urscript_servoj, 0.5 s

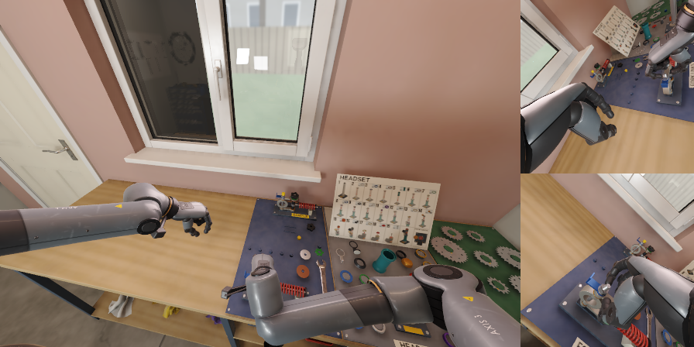R joints 54 32 -96 119 11 -86 105, 403 59 111, 1 1 -100, 99 10 1, 11, tips 17 28 108, 26 67 109, 6 44 75, -13 41 66. L joints 41 105 -61 135 85 -27 3, 469 267 231, 0 -1 -100, -73 68 -1, 3, tips 17 -32 123, 25 -60 125, 6 -44 75, -13 -40 66. Torso joints 764. Base. Camera 137 14 730, 81 12 -58, 15 -99 0
servoj([0.9406, 0.5577, -1.6686, 2.0811, 0.1865, -1.4931, 1.8286]) # right
rq_move(226) # right
set_thumb([0.017, 0.028, 0.108]) # right
set_index([0.026, 0.067, 0.109]) # right
set_middle([0.006, 0.044, 0.075]) # right
set_ring([-0.013, 0.041, 0.066]) # right
servoj([0.7123, 1.8253, -1.0698, 2.3526, 1.4770, -0.4719, 0.0501]) # left
rq_move(247) # left
set_thumb([0.017, -0.032, 0.123]) # left
set_index([0.025, -0.060, 0.125]) # left
set_middle([0.006, -0.044, 0.075]) # left
set_ring([-0.013, -0.040, 0.066]) # left
set_torso([0.764])
set_base([0.000, 0.000, 0.0000])

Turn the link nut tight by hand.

servoj([0.9623, 0.5454, -1.6505, 2.0315, 0.2221, -1.4576, 1.8086]) # right
rq_move(229) # right
set_thumb([0.018, 0.028, 0.108]) # right
set_index([0.026, 0.065, 0.109]) # right
servoj([0.7130, 1.8288, -1.0689, 2.3551, 1.4802, -0.4715, 0.0489]) # left
rq_move(245) # left
set_thumb([0.017, -0.033, 0.123]) # left
